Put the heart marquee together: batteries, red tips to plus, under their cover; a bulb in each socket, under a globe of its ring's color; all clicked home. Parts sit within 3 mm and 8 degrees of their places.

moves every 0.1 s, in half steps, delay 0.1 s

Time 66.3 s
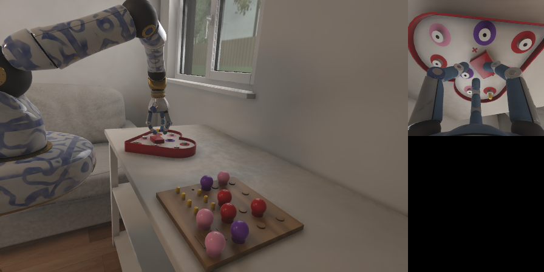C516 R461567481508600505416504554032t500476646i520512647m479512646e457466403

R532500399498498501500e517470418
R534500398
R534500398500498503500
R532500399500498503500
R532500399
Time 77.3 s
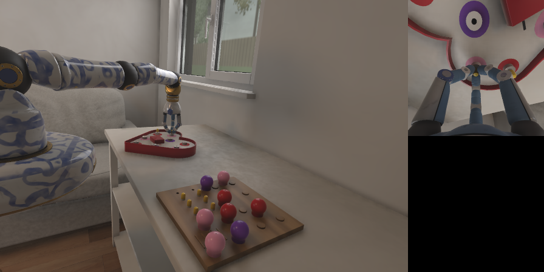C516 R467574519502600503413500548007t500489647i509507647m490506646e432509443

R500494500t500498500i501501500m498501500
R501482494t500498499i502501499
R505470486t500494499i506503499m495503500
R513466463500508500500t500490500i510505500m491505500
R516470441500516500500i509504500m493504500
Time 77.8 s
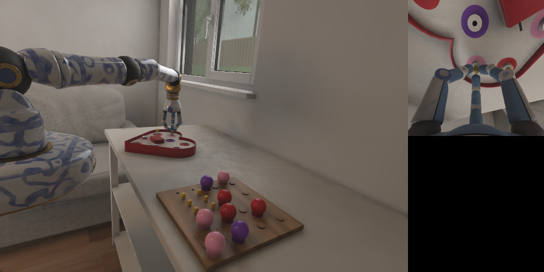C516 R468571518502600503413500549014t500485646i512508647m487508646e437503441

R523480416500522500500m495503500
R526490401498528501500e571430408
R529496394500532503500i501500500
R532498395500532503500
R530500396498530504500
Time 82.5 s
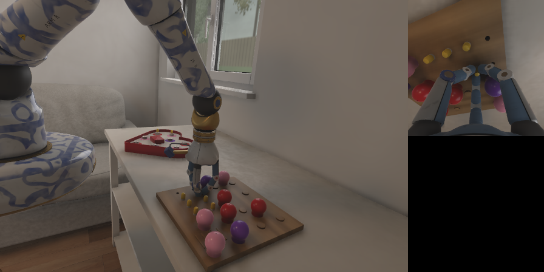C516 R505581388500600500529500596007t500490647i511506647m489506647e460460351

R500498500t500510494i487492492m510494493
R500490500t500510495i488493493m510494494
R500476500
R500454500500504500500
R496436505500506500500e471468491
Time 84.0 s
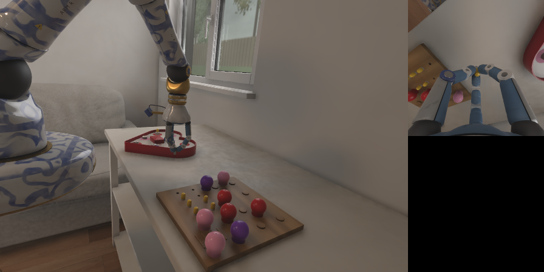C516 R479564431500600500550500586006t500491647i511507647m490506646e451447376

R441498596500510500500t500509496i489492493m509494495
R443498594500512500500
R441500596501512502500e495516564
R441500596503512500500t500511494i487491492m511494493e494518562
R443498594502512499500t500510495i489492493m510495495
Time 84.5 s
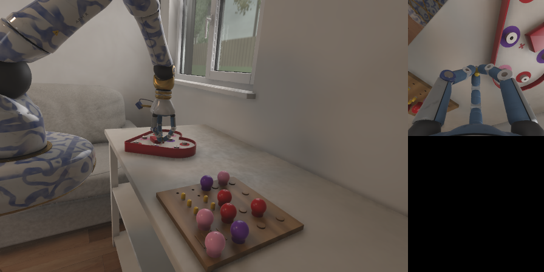C516 R465564455500600499558501581007t500490647i511506647m489506646e449450391

R443498594500512500500
R442500597501512502500
R442500597503510500500t500509495
R441500596503510500500
R443502592502512499500t500510495i488492493m511494494e476538565
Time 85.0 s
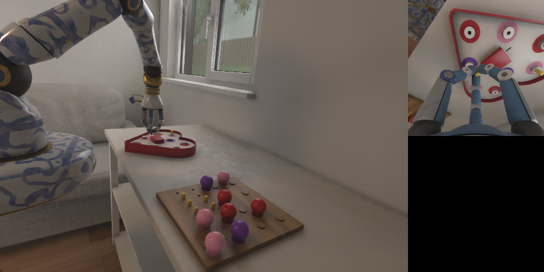C516 R449563481500600500567501574007t500491647i511506647m489506646e444456411

R452508580502512499500t500511495i486491492m512493493
R460514564501510502500t500512494i485490491m514492492
R475518541501506502500t500513493i484490490m514492491
R488520521502504499500t500511494i486491491m512493493
R496516508t500509495i489492493m510495494
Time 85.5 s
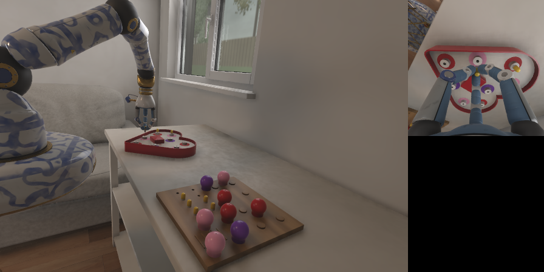C516 R439567498500600499573501568006t500491647i511506647m490506646e438466426

R498510501
hold
R502502499i488492493
hold
R500500500
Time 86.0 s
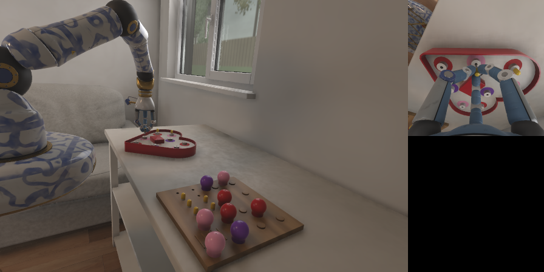C516 R439569499500600500574500568007t500491647i511506647m489506646e438468427

hold
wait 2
R498500497506500495500
R496500495511500492500
R496500495510500493500
hold
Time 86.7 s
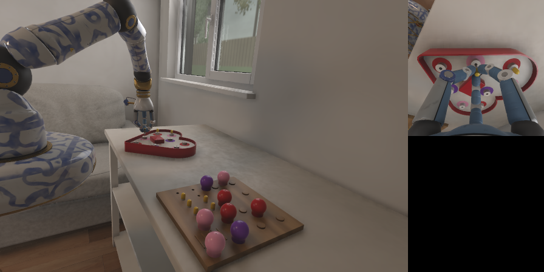C516 R438569498504600506573493568007t500491647i511506647m489506646e436464425

R502502499
hold
hold
R500500500
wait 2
R500504500
R500508500
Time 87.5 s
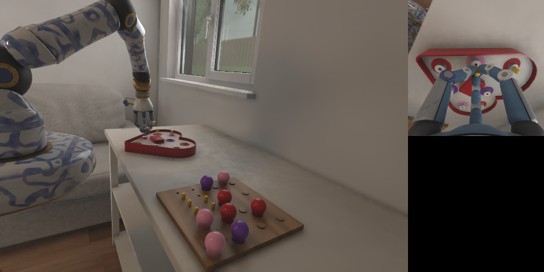C516 R439570498505600506573493567007t500491647i511506647m489506646e436464425

R500510500
R500510500
R500510500
R500512500
hold
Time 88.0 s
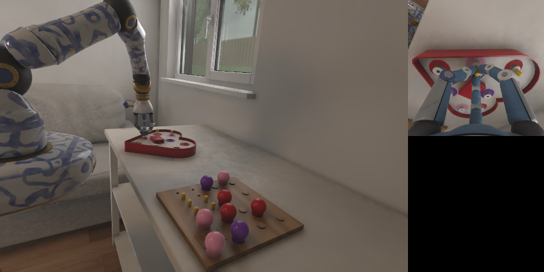C516 R439572498505600506573493567007t500491647i511506647m489506646e436465426

hold
hold
R500500500
Rt501511494i486491491m512493493
R500506500t501517491i479487486m519489488
R499512498t501518489i477486483m521488486
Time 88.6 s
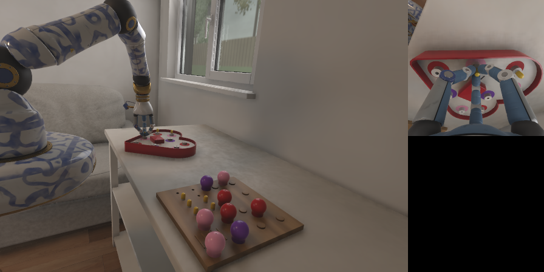C516 R439574498505600506573493568006t500491647i511506647m490506646e436466427

R500514497t501518489i477485483
R500520497t501520488i474484481m524487483
R502524499t501521486i472482477m526485480
R502526499t500524484i470482475m528483477
hold
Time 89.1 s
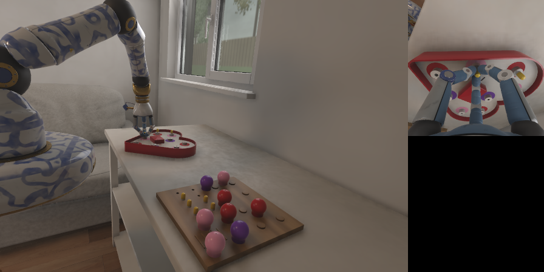C516 R438575498505600507573492567005t500492646i510506646m490506645e436466427

Rm528484478
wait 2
R502514499t500512493i483490490m515491491
R502504499t500499500i499500500m501500500
R502502499i501500500m499500500
Rt500499500i501500500m499500500
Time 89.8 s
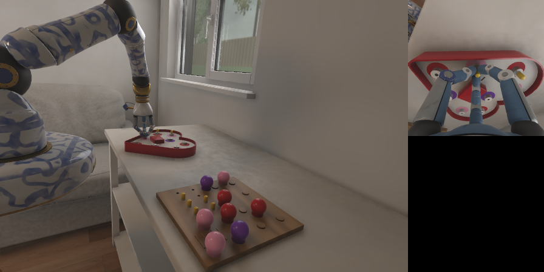C516 R438575498505600506573492567007t500491646i511507647m489507645e436466427

R502502499t500499499i501500499m499500499
R502500499t500498499i501501499m499501499
R502496499t500496499i502502499m497502499
R500490500t500497500i502502499m497502500
R499476498t500497501i501501500m499501501
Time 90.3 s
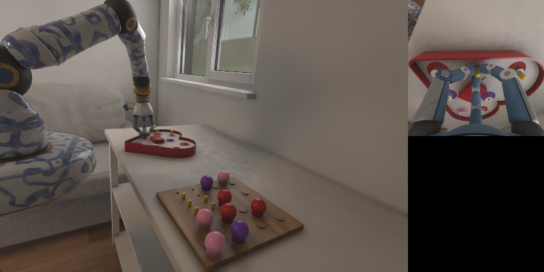C516 R439575498505600506573493567012t500488645i514508646m487507645e436466427

R500464500t500497501
R501472502t500497501m500500501
R502486506t500497501i500500501m500500501
hold
hold
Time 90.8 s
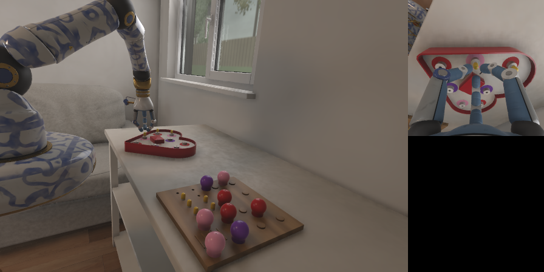C516 R439568499505600506573492567018t500484646i515509646m485509646e436463425

hold
Rt500503500i498498500m502499500
R500502500t500505500i496497500m504498500
Rt500505500i495497500
Rt500505500i495497500m504498500
R500500500t500505500i495497500m504497500
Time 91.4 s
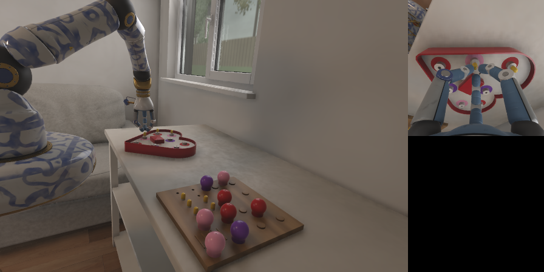C516 R439569499505600506573493567010t500488647i511507647m489507646e436464425

Rt500505500i495497500m504497500
R500502500t500505500i495497500m504497500
Rt500505500i496497500m504498500
R500504500t500502500i498499499
R500506500t500506497i493496496m506497497
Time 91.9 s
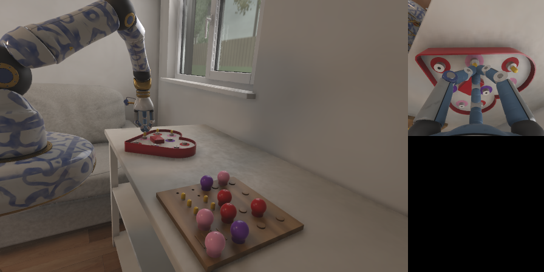C516 R439569499505600506573493567000t500493648i507504648m492505648e436464426

R500510500t500506497m506496497
R500514500i492495496
R500518497m506496497
R500526497t500511494i485491491m513492492
R502526499t500507497i490493494m508494495
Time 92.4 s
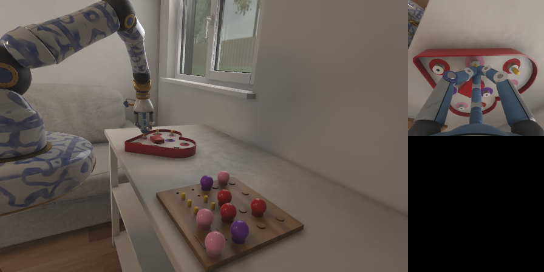C516 R439571499505600506573492567000t500494647i506505648m494505647e436465426

hold
hold
R500530497e511518504
R502534496e510518507
hold
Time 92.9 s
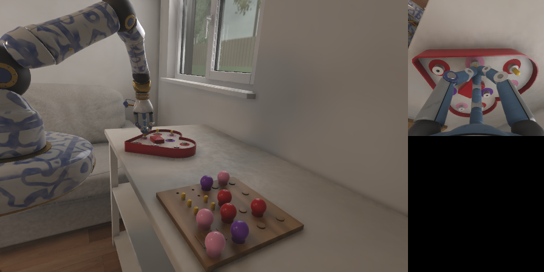C516 R439571499505600507573492567000t500495646i506505648m494506647e436465426

hold
hold
R503514498t500503499i495496497m504496498
R502498496t500499500i499500500m501500500
R506488488i501500500m499501500
R512480476498500501500t500498500i502501500m499501500
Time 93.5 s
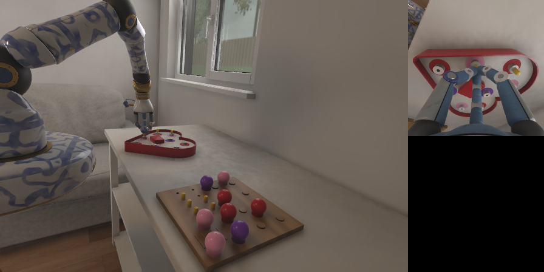C516 R439571498505600506573492568000t500495647i507506648m493506647e436464426

R522478456t500493499i506502498m494503499
R533486436498500501500t500487500i510504499m489505500
R539492419t500484500i513506499m486506500
R546496407m490504500
R546500401496500501500i505503500m495502500e523468433
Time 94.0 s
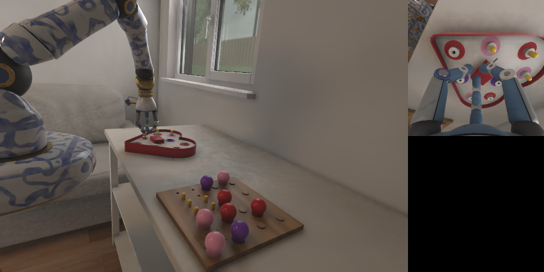C516 R447567482504600506573493568025t500479647i517510647m482511647e440454412

R546502401i502501500
R548500403
R548500403498500501500
R548500403
R548500403497500502500
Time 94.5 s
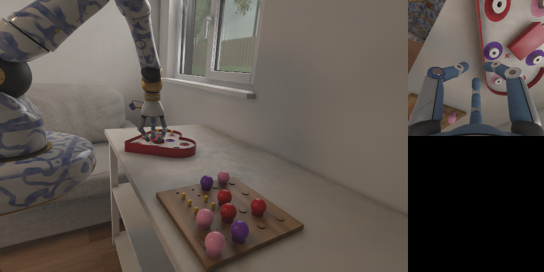C516 R458567458503600504573495568032t500476647i521512647m479512647e444448397

R548500403
R548500403e510490436
R548500403e509492434
R549500402496500501500
R548500403
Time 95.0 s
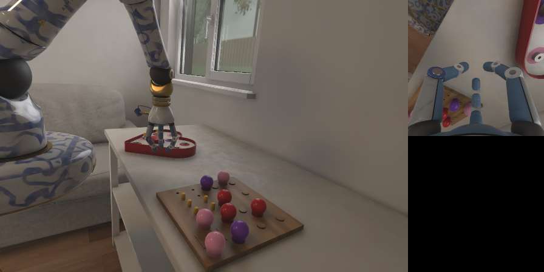C516 R471567431502600504573496568032t500476647i521512647m479512647e446444379

R548500403
R548500403498502501500
R548500403
R548502403
R546502404497500500500e503510443
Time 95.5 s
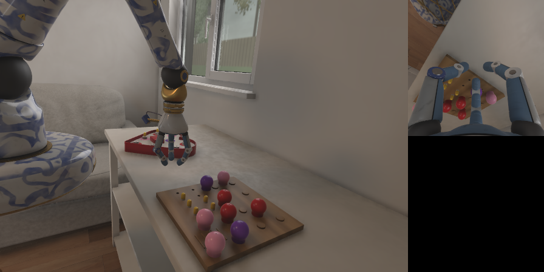C516 R483567404501600502574498567032t500476647i521512647m479512647e446443364

R540502416496500501500
R533504431
R524508455
R514512472
R506510488
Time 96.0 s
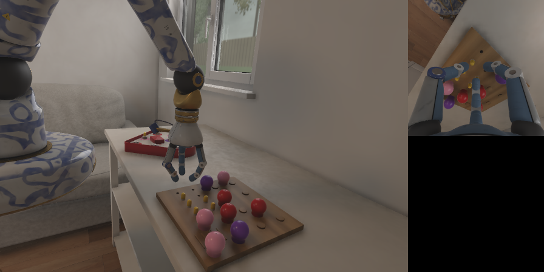C516 R493568383500600500574500568032t500476647i521512647m479512647e447446352

R502506496
R500504500
hold
hold
hold
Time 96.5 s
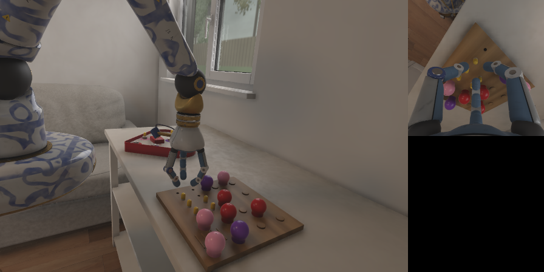C516 R494570382500600500574500567032t500476647i521512647m479512647e448447351

hold
R500522500t500505500i495497500m504497500
R499542498
R500546500t500505500m504497500
R500538500t500505500i495497500m505497500
R500524500t500505500i495497500m505498500
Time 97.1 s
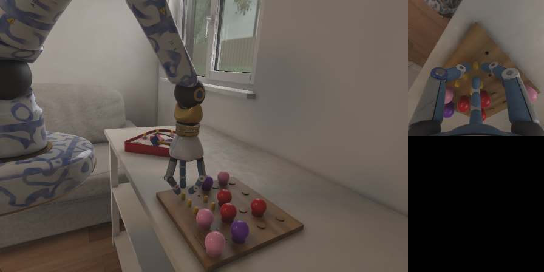C516 R494578382500600500574500567022t500481647i516510647m483510647e453451353

R500514500t500505500i495497500m505498500
Rt500505500i495497500m505497500
Rt500505500i495497500m505497500
Rt500505500i495497500m505497500
Rt500503498i495497497m504498497
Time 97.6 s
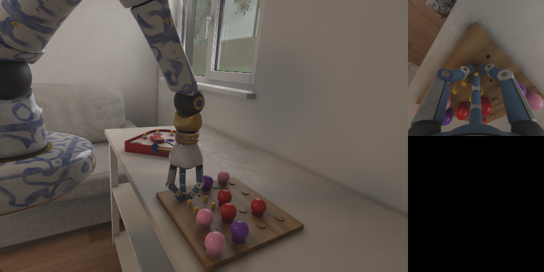C516 R494581381500600500574500568010t500487647i511506648m488507647e454452353

Rt500507495i490494493m510494493
Rt500511493i485491489m515491490
Rt500512494i485491490
hold
hold
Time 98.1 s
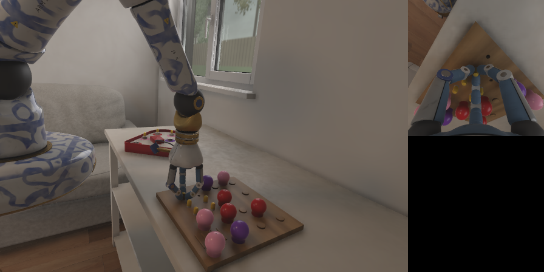C516 R494581381500600500574500568007t500489646i509505646m490506646e454452353

R500498500
R500488500
R500476500
R499454498
R496438505
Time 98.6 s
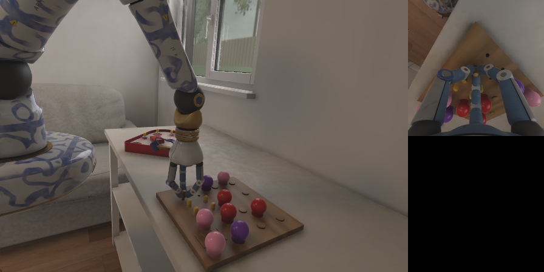C516 R494577381500600500574500567006t500489646i509505646m490506646e451449352

R481436529
R464444556e464466519
R451464578
R445486588
R443498592
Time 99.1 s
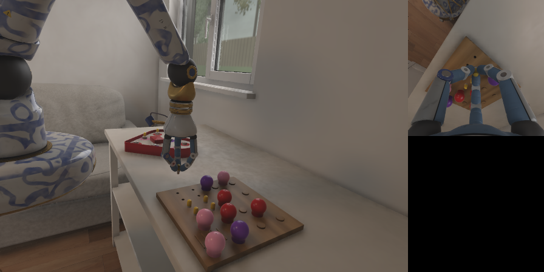C516 R487564392501600500574500567006t500489646i509505646m490506646e443442357

R442500593
R442500593501500502500
R442500593
R443500592
R443500592e502508550
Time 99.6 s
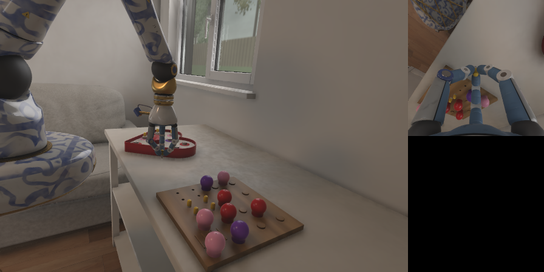C516 R472563418500600500574500567006t500489646i509505646m490506646e442440373

R442500593
R442500593
R442498593
R442500593
R443500592501500502500
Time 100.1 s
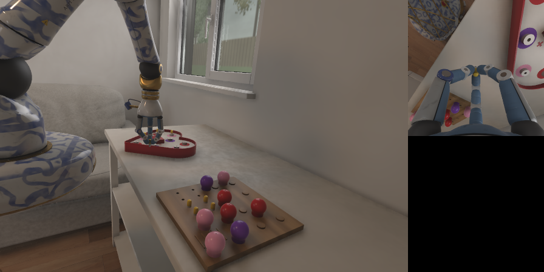C516 R456563443500600499574500567006t500489646i509505646m490506646e441442389

R443500592
R443500592e497526560
R444500589
R451506578
R459514562
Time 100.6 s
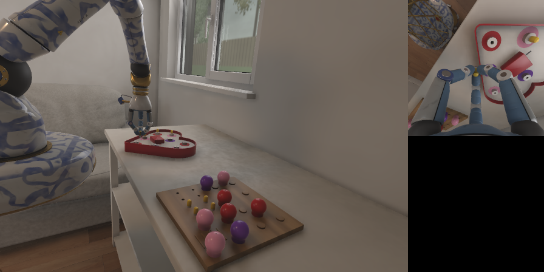C516 R441564468500600499574501567006t500489646i509505646m490506646e439449406

R474520539
R489520518
R498514507
R498508501
R500504500
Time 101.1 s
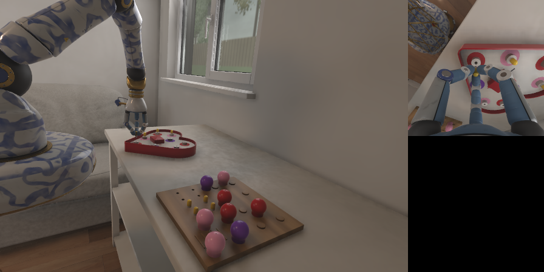C516 R435568478500600500574500567006t500489646i509505646m490506646e438454415

R500502500
hold
hold
hold
R500508500502500499500
R499516498502500496500
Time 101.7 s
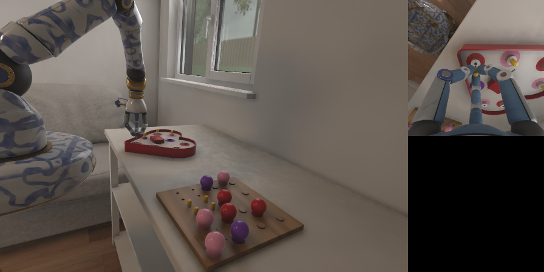C516 R435569478500600500574500567006t500489646i509505646m490506646e438455415

R499516498502500496500
R498510501
R500510500
R500512500
R500508500
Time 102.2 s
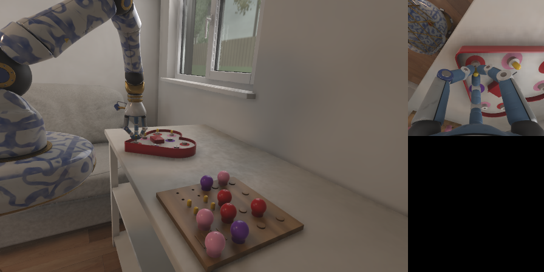C516 R435573478502600501574498567006t500489646i509505646m490506646e437455417

hold
hold
R500506500t500514492i483490489m517490489
R499512498t500522486i474485480m526485480
R499514498t500524485i472484477m529483477
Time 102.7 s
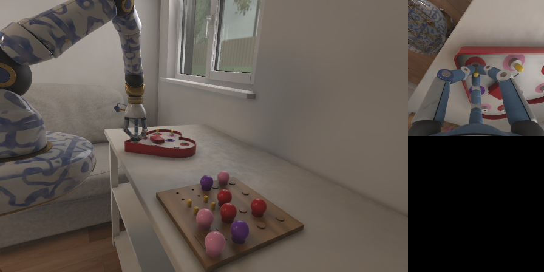C516 R435574478502600501574497567006t500489646i509505646m490506646e437456418

R500520497t500523485m529483477
R500522497i472483477
R500524497i471483476m529483477
R500524497
hold
hold
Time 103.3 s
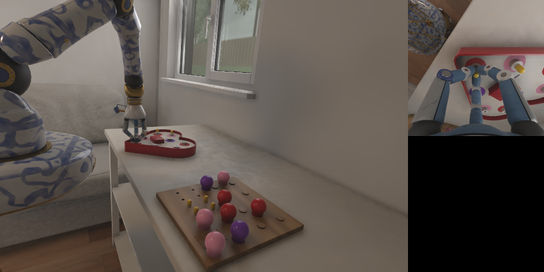C516 R434575478503600502574497567005t500490645i508505645m490506645e437457418

R502510499t500518489i475485481m525485481
R501498502t500516491i478487484m522487485
R500496500t500515492i480488486m520488487
R500496500t500514493i482490488m518490488
R500496500t500513493i483491489m518490489
Rt500513493m517491489
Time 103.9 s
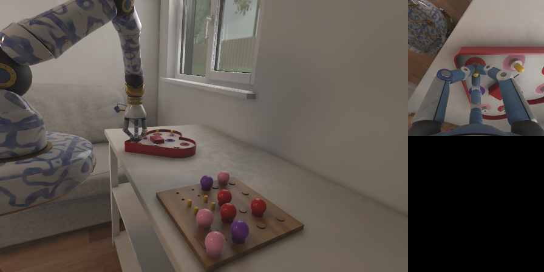C516 R435575478502600501574498567006t500489646i509505646m490506646e437456418

Ri484491490m516491490
Rt500512493
Rt500509495i488494493m512494493
R500498500t500503499i496498498m504498498
R500500500t500499500i501500500m499500500
R500498500t500499500i501501500m499501500
R502494499t500498500i501501500m499501500
R504482495t500498499i502501499m499501499e505494486
R506470488t500495500i506503500m496503500
R523468471500494500500t500491500i510506499m492505500
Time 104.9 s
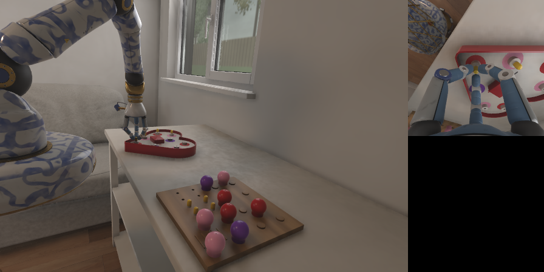C516 R435571477502600501574497567014t500484646i512507646m487508646e437454415

R538472450500488500500i509505500
R553482434500482500500t500495500i505503500
R560492423498478501500m497501500
R565500417497478500500
R566500414497478500500e529488434
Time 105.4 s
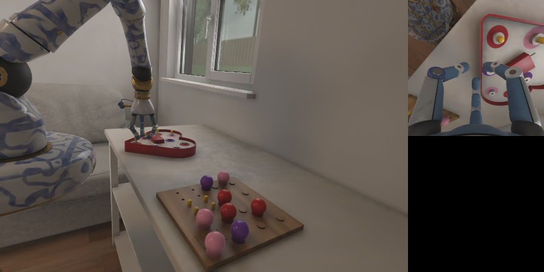C516 R449567459502600502562498579031t500477646i520512646m479512646e442448399

R564500415498476501500
R564500415500476500500
R565500417499478498500
R565500417497478500500
R565500417498476501500
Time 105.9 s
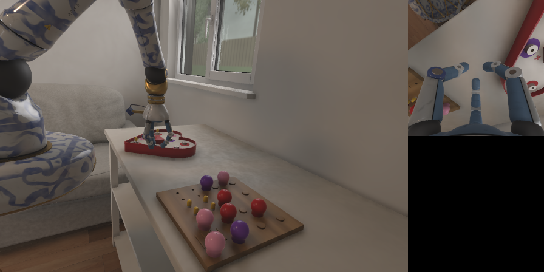C516 R467567436501600501543498590031t500477646i520512646m479512646e448446381

R566500414500476500500
R564500415499478498500e516508431
R564500418497478500500e516514434
R565500417497478500500
R565500417499476498500
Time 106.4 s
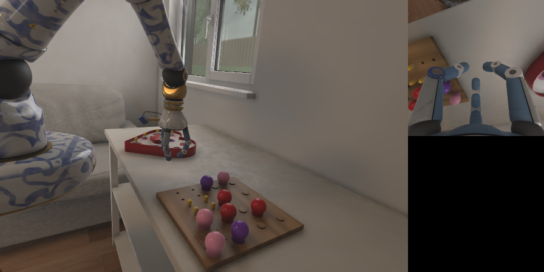C516 R482567415500600501525499597031t500477646i520512646m479512646e451448366

R565500417499476498500
R565500417497478500500
R565500417498478501500
R564500418500476500500e509528441
R555502427499478498500e508528450
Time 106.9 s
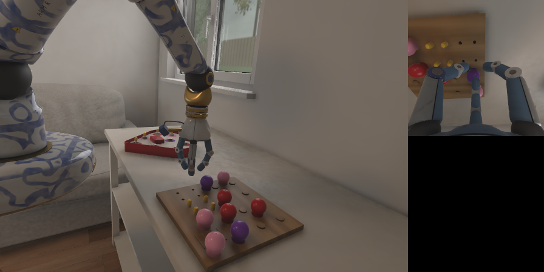C516 R500567392499600501503499600031t500477646i520512646m479512646e454453350

R544504442499482498500
R532508462499486498500
R518512477499492498500
R509510488
R502506496
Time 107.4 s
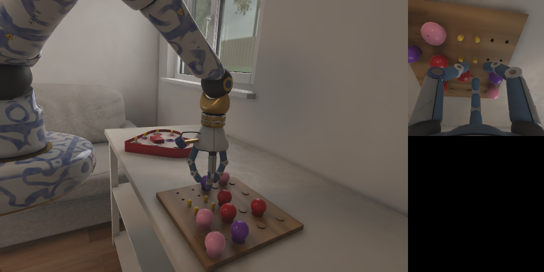C516 R509569380500600500489500599031t500477646i520512646m479512646e456459340

R500504500
hold
hold
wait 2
R498522501t500504500i496498500m504498500
R498544501
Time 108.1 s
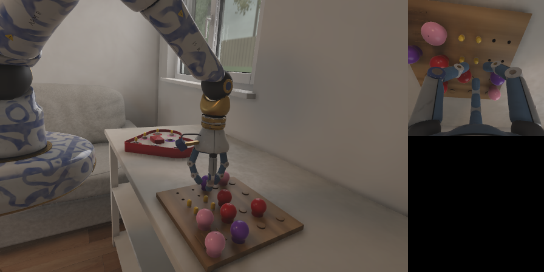C516 R509570380500600500490500599031t500477646i520512646m479512646e456460340

R500548503t500504500
R500538500t500504500i496498500m504498500
R500526500t500504500i496498500m504498500
R500514500t500504500m504498500
Rt500504500i496498500m504498500
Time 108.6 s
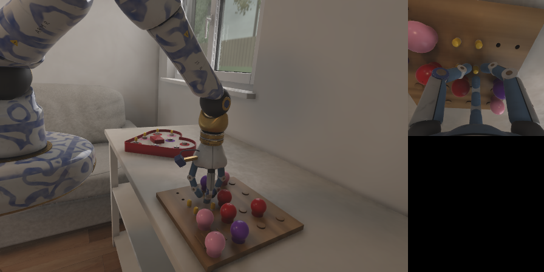C516 R509580380500600500490500599019t500483646i515509646m484509646e461465341

Rt500504500i496498500m504498500
Rt500504500i496498500m504498500
Rt500504500i496497500m504498500
Rt500499500i501500500m504497500
Rt500504498i495497497m505497497
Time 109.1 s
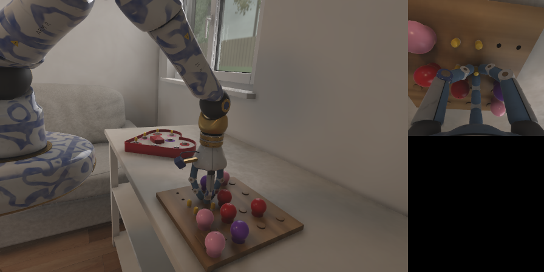C516 R509581380500600500490500599010t500488647i511507647m489507647e461465342

Rt500509495i489494493m510494493
hold
hold
hold
R500490500
